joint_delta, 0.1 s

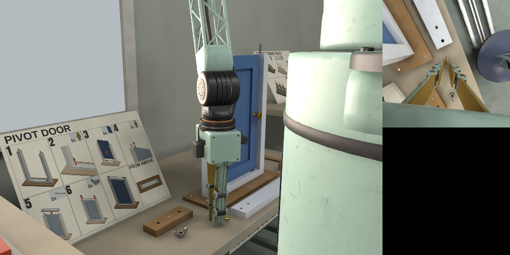R joints 31 69 131 0 -20 92, 463 -258 25, 0 0 -100, -84 54 0, 21. Torso joints 222. Base. Camera -28 397 455, 64 -73 -23, -75 -66 -1

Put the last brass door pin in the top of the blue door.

R500500500499500501501 B500500500
